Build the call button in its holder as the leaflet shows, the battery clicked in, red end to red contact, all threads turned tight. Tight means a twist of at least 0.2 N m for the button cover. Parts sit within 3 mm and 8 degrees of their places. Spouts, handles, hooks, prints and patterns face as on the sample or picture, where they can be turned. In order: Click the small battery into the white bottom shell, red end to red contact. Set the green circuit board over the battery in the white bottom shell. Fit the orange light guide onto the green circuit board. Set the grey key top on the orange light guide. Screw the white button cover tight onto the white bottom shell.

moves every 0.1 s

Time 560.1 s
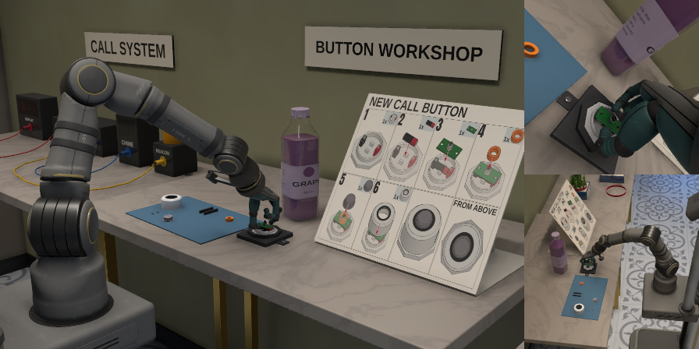C515 R498621586499600500574500568017t513519590i514560591m505537557e417535545

Rm500500504
Rm500499503
R501499500
R501498500m500500501
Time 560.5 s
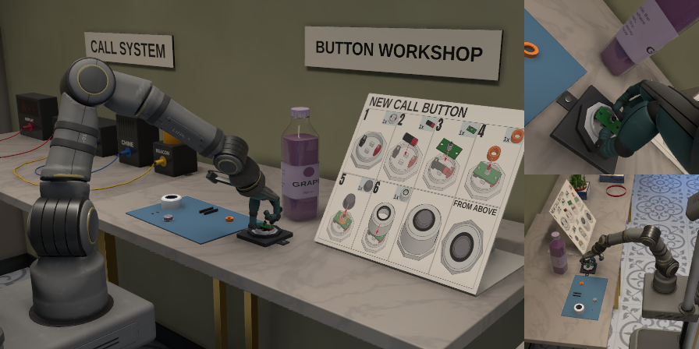C515 R498621586499600501574500568018t513518590i514561591m505536562e417535545

R500496500m500500501
R500492499
R500488499499500499500
R496483505
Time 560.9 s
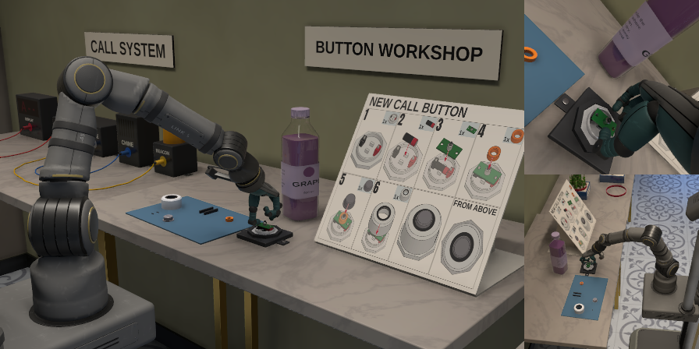C515 R498618586500600500574500568018t513518590i514561591m505536562e416534545

R490480514
R480481527500499500500
R471484538500498500500
R466490543
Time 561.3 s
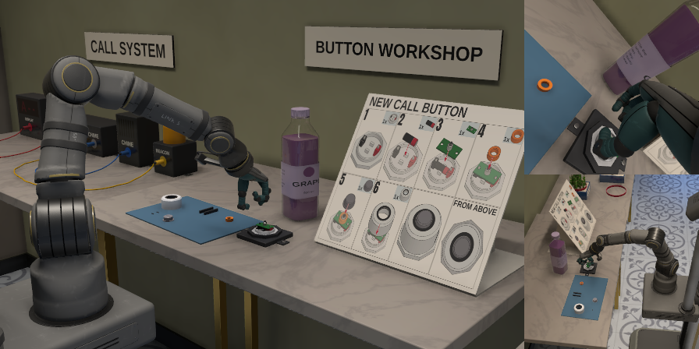C515 R492612594500600500573500568018t513518590i514561591m505536562e409534545

R465495544500498500500
R469500539500498500500
R474505533500497500500
R481508525
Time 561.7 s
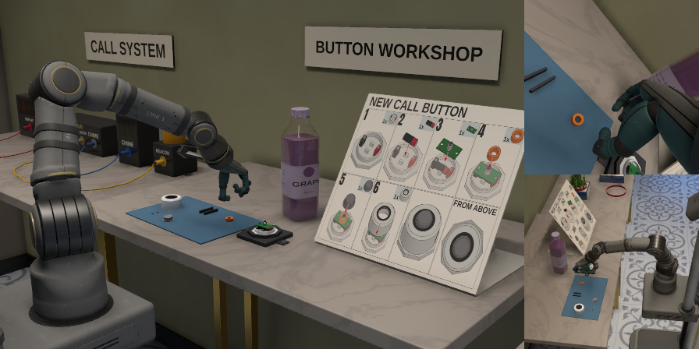C515 R481611608500600499571500570018t513518590i514561591m505536562e402537550

R488510516
R494508509500499501500
hold
hold
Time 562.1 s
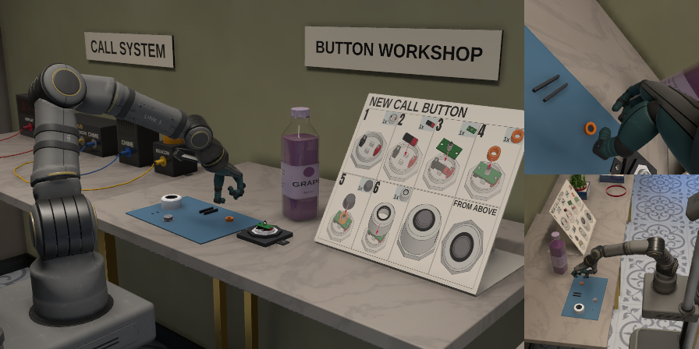C515 R477614613500600499570501571018t513518590i514561591m505536562e400538552

hold
R501501499
R500508499
R500515498501500499500
R500521498
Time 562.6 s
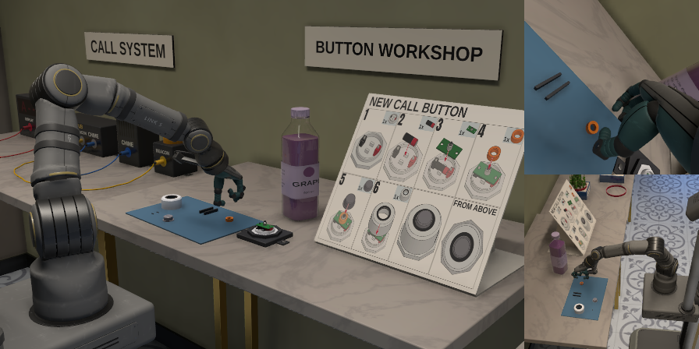C515 R477616613500600499570501571018t513518590i514561591m505536562e401538552

R500524498
R501522499
R501518499t501502500i500498500
R501512500t500501500i500499500
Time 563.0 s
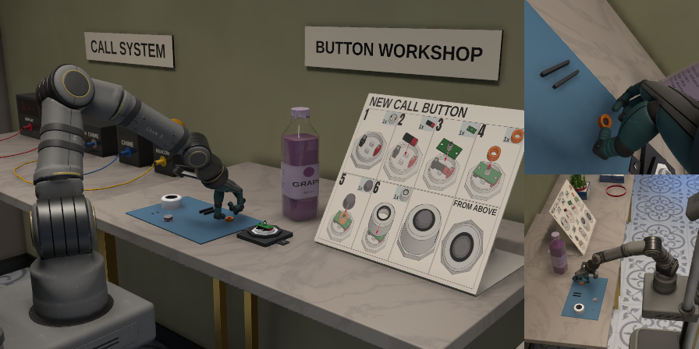C515 R477624612501600500570499571018t513518590i514560591m505536562e404539553

R500508500t500503500i500497500m500500498
Rt500501500i500500501m501500500
R501502500t500502500i500498500m500500499
Rt500503499i500497499m500500498
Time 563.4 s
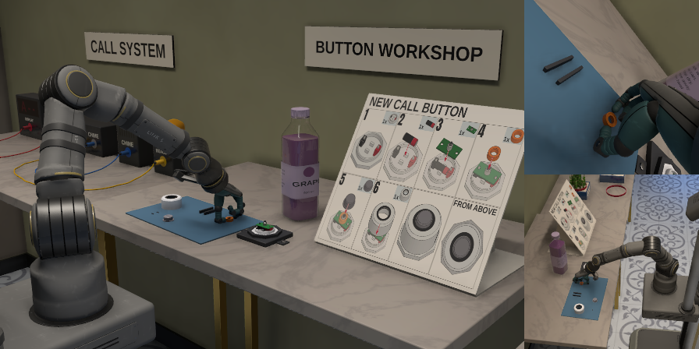C515 R477626612501600500570499571015t514520590i514559591m505536562e405539554

Rt500502500m500500497
Rt500502500
R500500499t500502500i500498500m500500497
Ri500498500
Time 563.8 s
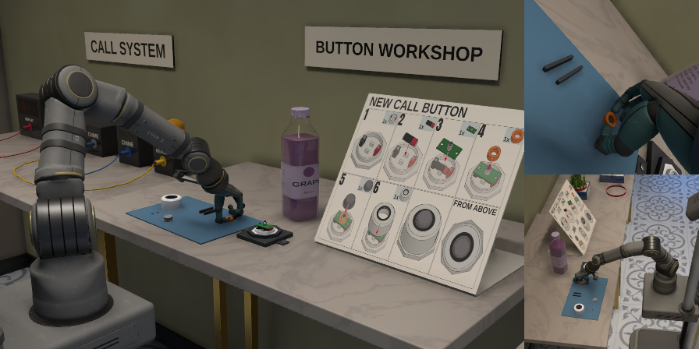C515 R477626612501600500570499571011t514523590i515556590m505536559e405539554

Rt501502500i500498500m500500497
Rt501502500i500498500
Ri500498500m500501498
Rt500502500i500498500
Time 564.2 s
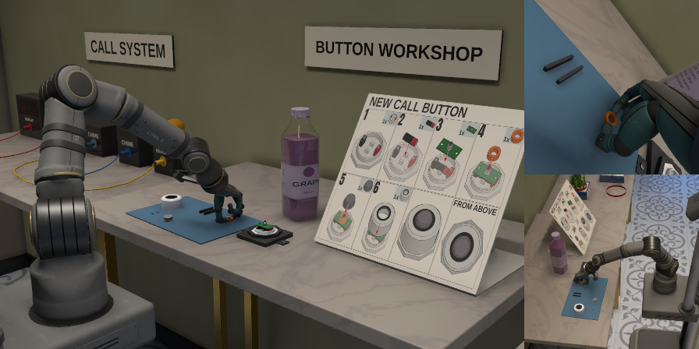C515 R477626612501600500570499571008t514525590i515554590m505537555e405539554

Ri500498500
Rt500502500i500498500
R501499500i500497500
R501497500500500501500t500503499
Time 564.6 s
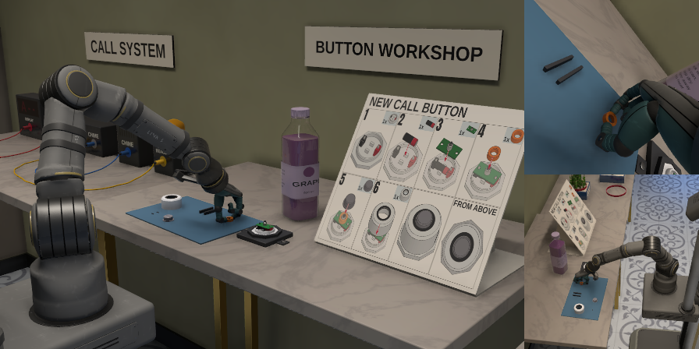C515 R477626612501600500570499571008t514525590i515553591m505538555e405539554

R501494500
R501489500
R503483496t501503499i501497499
R509476490500499500500
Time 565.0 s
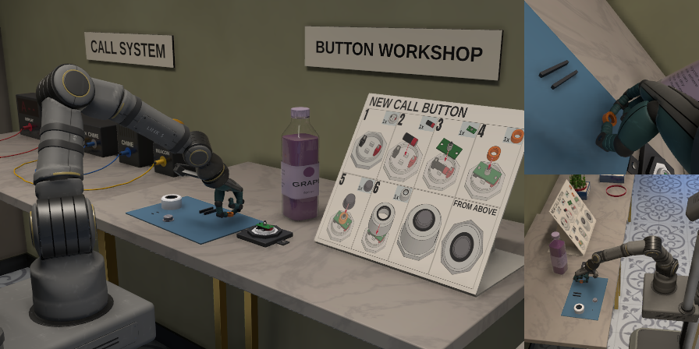C515 R477622612500600500570500571007t514525590i515553591m505538555e404539553

R518472479500498500500
R528473466500497500500
R535479457500496500500
R538486454500496500500
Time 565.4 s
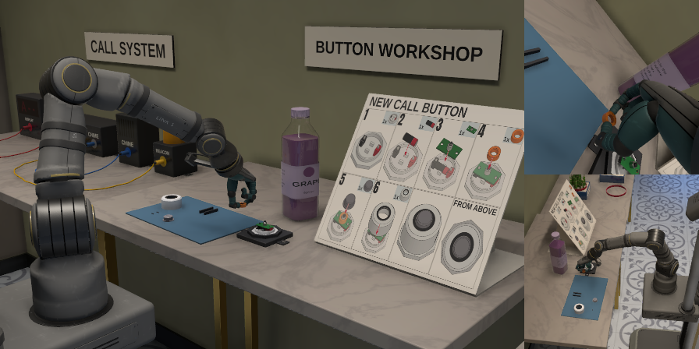C515 R487613600500600500567500574007t515525590i515553591m505538555e408534546

R535494458500496500500
R531500464500497500500
R523505473499497500500
R516508481499497500500
